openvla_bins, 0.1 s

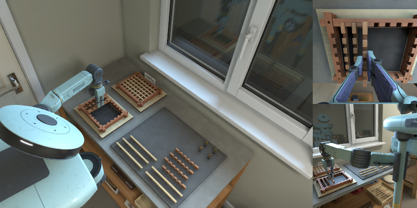R -343 -5 1553, -5 68 73, 69 56 -46, 9. Base. Camera 1250, 4 -66 -75

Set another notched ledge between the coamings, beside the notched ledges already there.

128 129 129 128 128 128 0 128 128 128
